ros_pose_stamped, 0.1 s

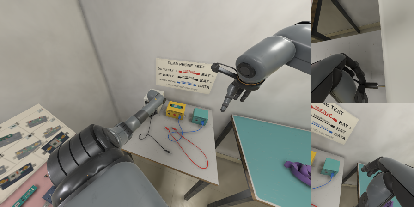R 558 88 424, 0 0 -100, 100 0 0, 96, tips 17 -13 122, 29 106 123, 6 107 125, -18 107 121. L 526 511 40, 43 -26 -86, 77 -40 50, 0, tips 16 -35 108, 24 -51 110, 6 -44 66, -13 -42 59. Base. Head 46 41. Camera 109 61 699, 53 55 -65, 72 -69 0
right_pose: {position: {x: 0.5584, y: 0.0880, z: 0.4243}, orientation: {x: 0.707, y: 0.707, z: 0.000, w: 0.000}}
right_gripper: {position: 0.0960}
right_thumb: {thumb_x: 0.0168, thumb_y: -0.0127, thumb_z: 0.1219}
right_index: {index_x: 0.0291, index_y: 0.1060, index_z: 0.1235}
right_middle: {middle_x: 0.0056, middle_y: 0.1070, middle_z: 0.1246}
right_ring: {ring_x: -0.0180, ring_y: 0.1068, ring_z: 0.1211}
left_pose: {position: {x: 0.5265, y: 0.5108, z: 0.0399}, orientation: {x: 0.827, y: 0.498, z: 0.121, w: 0.231}}
left_gripper: {position: 0.0000}
left_thumb: {thumb_x: 0.0163, thumb_y: -0.0350, thumb_z: 0.1075}
left_index: {index_x: 0.0242, index_y: -0.0509, index_z: 0.1098}
left_middle: {middle_x: 0.0056, middle_y: -0.0440, middle_z: 0.0656}
left_ring: {ring_x: -0.0134, ring_y: -0.0421, ring_z: 0.0587}
base: {forward: 0.0000, left: 0.0000, turn_left: 0.000}
head: {pan: 0.805, tilt: 0.708}

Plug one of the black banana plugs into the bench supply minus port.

right_pose: {position: {x: 0.5584, y: 0.0879, z: 0.4243}, orientation: {x: 0.707, y: 0.707, z: 0.000, w: 0.000}}
left_pose: {position: {x: 0.5294, y: 0.5124, z: 0.0396}, orientation: {x: 0.827, y: 0.497, z: 0.122, w: 0.231}}
left_thumb: {thumb_x: 0.0178, thumb_y: -0.0384, thumb_z: 0.1062}
left_index: {index_x: 0.0242, index_y: -0.0467, index_z: 0.1073}
left_middle: {middle_x: 0.0056, middle_y: -0.0445, middle_z: 0.0653}
left_ring: {ring_x: -0.0136, ring_y: -0.0420, ring_z: 0.0583}
base: {forward: 0.0000, left: 0.0000, turn_left: -0.001}
